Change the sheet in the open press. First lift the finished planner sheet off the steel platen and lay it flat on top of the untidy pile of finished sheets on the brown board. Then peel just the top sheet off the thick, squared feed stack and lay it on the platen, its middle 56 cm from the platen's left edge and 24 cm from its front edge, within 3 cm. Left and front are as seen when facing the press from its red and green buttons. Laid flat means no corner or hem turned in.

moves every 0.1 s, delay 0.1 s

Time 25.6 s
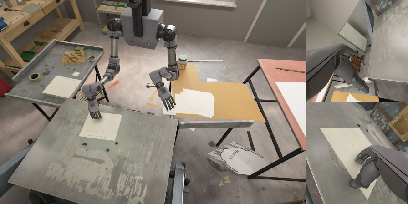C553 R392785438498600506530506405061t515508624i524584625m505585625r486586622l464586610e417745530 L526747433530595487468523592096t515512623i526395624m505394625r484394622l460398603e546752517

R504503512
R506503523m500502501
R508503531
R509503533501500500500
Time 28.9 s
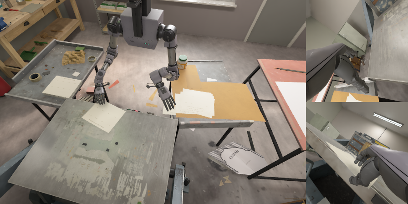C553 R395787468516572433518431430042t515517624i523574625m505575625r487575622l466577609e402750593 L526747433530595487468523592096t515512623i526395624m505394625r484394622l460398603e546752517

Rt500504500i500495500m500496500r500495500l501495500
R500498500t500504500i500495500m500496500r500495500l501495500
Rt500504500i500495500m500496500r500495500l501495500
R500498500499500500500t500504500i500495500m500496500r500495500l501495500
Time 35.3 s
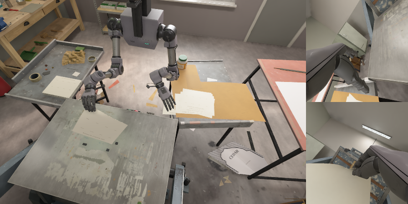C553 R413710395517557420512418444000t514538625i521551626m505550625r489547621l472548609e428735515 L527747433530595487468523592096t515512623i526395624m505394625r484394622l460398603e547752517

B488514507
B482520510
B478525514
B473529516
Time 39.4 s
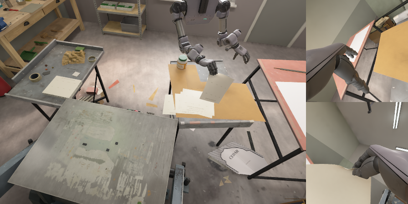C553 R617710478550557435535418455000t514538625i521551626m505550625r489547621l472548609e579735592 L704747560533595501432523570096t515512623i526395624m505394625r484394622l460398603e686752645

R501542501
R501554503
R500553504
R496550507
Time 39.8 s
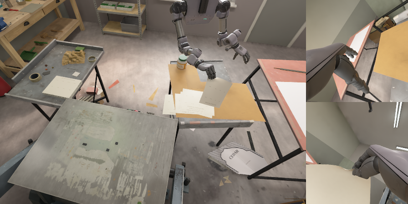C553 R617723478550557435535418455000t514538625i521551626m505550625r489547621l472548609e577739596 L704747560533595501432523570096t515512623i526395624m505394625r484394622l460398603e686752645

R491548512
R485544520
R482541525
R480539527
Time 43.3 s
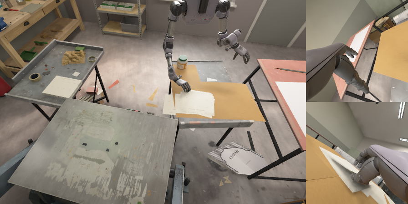C553 R587804517547564439540423449026t515526624i522568625m505568625r487567622l468567610e541754627 L704747560533595501432523570096t515512623i526395624m505394625r484394622l460398603e686752645

R500499500
hold
hold
hold
R494498509501500501500t500496500i500505500m500504500r500504500l499504500
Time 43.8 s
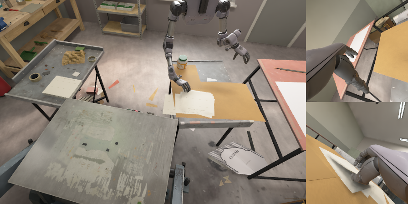C553 R587804517547564439540423449026t515526624i522567625m505568625r487568622l467568609e541754627 L704747560533595501432523570096t515512623i526395624m505394625r484394622l460398603e686752645

R488496517503500502500t500492500i501508500m500508500r499508500l498508500
R484494521504499503500t500490500i501510500m500510500r499510500l498510500
R487491518505499503500t500489500i501510500m500511500r499511499l498510500
R492489511506500504500t500489500i501511500m500511500r499511499l498509500
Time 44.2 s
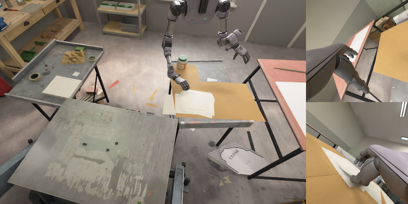C553 R583803522545568442542426447041t515519624i523575625m505575625r487575622l466576609e538755634 L704747560533595501432523570096t515512623i526395624m505394625r484394622l460398603e686752645

R496488506506500505500t500489500i501511500m500511500r499511500l499507500
R498488504506500505500t500489500i501511500m500510500r499510500l498510499
R498487503506500505500t500489500i501510500m500510500r499510500l498510497
R498482504509500507500t500489500i501510500m500510500r499510500l498510497
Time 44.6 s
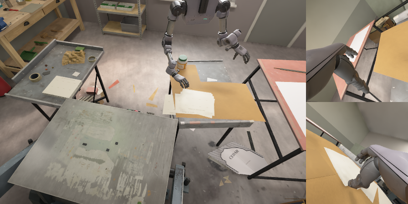C553 R580797526541576449547435441072t515503624i525591625m505591625r485591622l463590608e540755642 L704747560533595501432523570096t515512623i526395624m505394625r484394622l460398603e686752645

R497476503513501510500t500489500i501510500m500511500r499509500l498508496
R494475500514503510500t500490499m500511500r499508500l498507497
R489478497512506508500i501505499m500507500r499507500
R482484494509510505500
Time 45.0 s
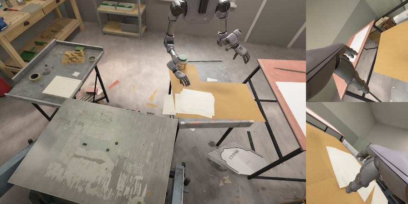C553 R578790528531586460553450432096t515491624i526603625m505603625r484602622l461598605e545756642 L704747560533595501432523570096t515512623i526395624m505394625r484394622l460398603e686752645

R477488492507514503500
R474492490506516501500
R472492487504518501500
R470493486504519500500
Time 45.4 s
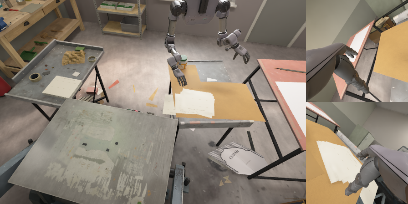C553 R569785525521592466542460418096t515488623i526605625m505606625r484606622l460602603e546756640 L704747560533595501432523570096t515512623i526395624m505394625r484394622l460398603e686752645

R470493487503518500500
R470494487504518500500
R470494486504519500500
R471494486503519500500
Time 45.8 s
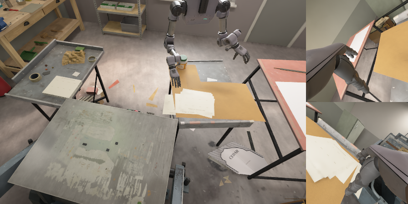C553 R557782519512594467519465408096t515488623i526605625m505606625r484606622l460602603e544756637 L704747560533595501432523570096t515512623i526395624m505394625r484394622l460398603e686752645

R470494487503518501500
R470494487504518501500
R470494486504518500500
R471494486504518500500
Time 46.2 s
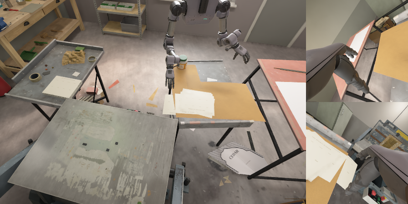C553 R544779514504595470494470405096t515488623i526605625m505606625r484606622l460602603e542755631 L704747560533595501432523570096t515512623i526395624m505394625r484394622l460398603e686752645

R471494486504518500500
R471494487504518500500
R471494487504518500500
R470493486504519501500
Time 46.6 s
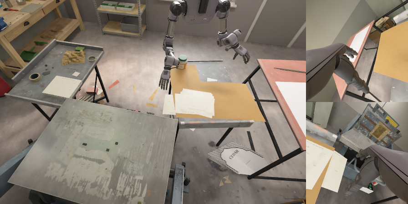C553 R530776507497597476466477409096t515488623i526605625m505606625r484606622l460602603e539752620 L704747560533595501432523570096t515512623i526395624m505394625r484394622l460398603e686752645

R470493486504518501500
R470493486504518500500
R470494486504518500500
R470493486504518500500
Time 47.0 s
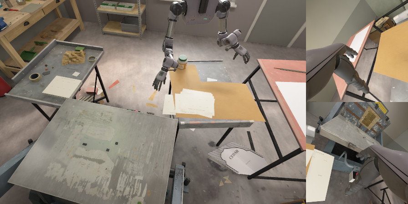C553 R518774502492598483444482419096t515488623i526605625m505606625r484606622l460602603e538747608 L704747560533595501432523570096t515512623i526395624m505394625r484394622l460398603e686752645

R472494487503518500500
R482495492502511501500
R493498497501504501500
hold
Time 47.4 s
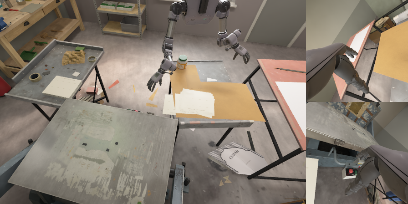C553 R509771497489599489429484431096t515488623i526605625m505606625r484606622l460602603e537743600 L704747560533595501432523570096t515512623i526395624m505394625r484394622l460398603e686752645

R501501501
hold
B503499498
B508497493
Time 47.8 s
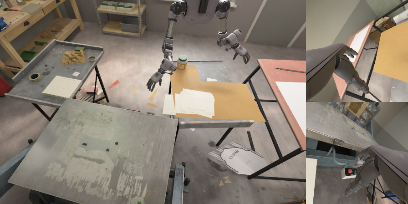C553 R508771498489599489429484432096t515488623i526605625m505606625r484606622l460602603e537743600 L704747560533595501432523570096t515512623i526395624m505394625r484394622l460398603e686752645

B515495488
B521493483
B528491478
B533489473
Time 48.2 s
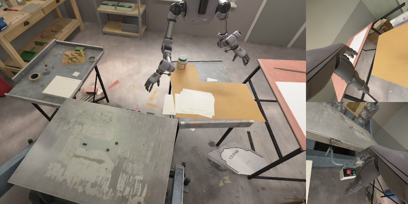C553 R501772495488599489426484434096t515488623i526605625m505606625r484606622l460602603e533743595 L699747550533594500435523572096t515512623i526395624m505394625r484394622l460398603e684752632

B539487469
B543486465
B548484461
B552482457
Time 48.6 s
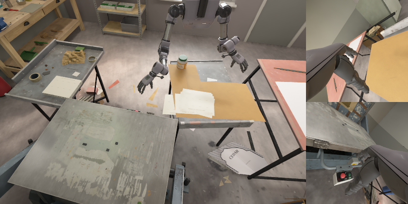C553 R486772489488599490421484440096t515488623i526605625m505606625r484606622l460602603e526743587 L687747529533594497441523577096t515512623i526395624m505394625r484394622l460398603e679752614

B557479453
B560478451
B564477448
B566477446
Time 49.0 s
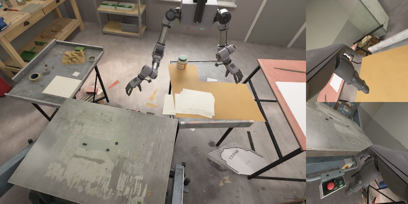C553 R459772483487599492414484451096t515488623i526605625m505606625r484606622l460602603e512743575 L664747495532594493451523584096t515512623i526395624m505394625r484394622l460398603e667752581

B569476443
B571474441
B572473441
B573473440
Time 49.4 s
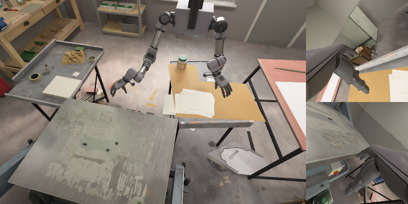C553 R426771479486599494407484466096t515488623i526605625m505606625r484606622l460602603e493743562 L630747459530594488465523591096t515512623i526395624m505394625r484394622l460398603e647752544

B573473440
B574473439
B571474441
B571474442
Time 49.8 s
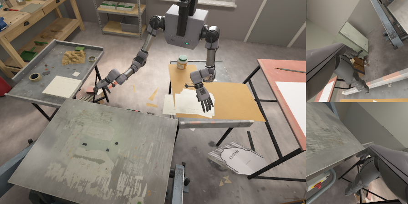C553 R390771482485599497403484482096t515488623i526605625m505606625r484606622l460602603e470743552 L587747427528594483481523596096t515512623i526395624m505394625r484394622l460398603e619752508

B568475444
B567476445
B564477447
B560479451
